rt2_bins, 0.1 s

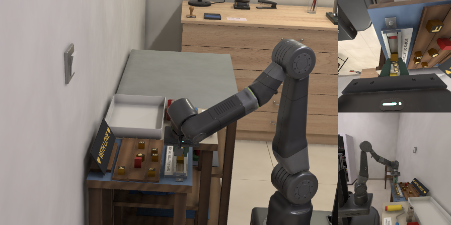R 439 -28 865, 0 -53 -85, 100 0 0, 21. Base. Camera 453 1638 1711, 2 -92 -39, -100 -4 4

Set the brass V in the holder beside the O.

0 128 128 127 128 128 128 224 128 128 128
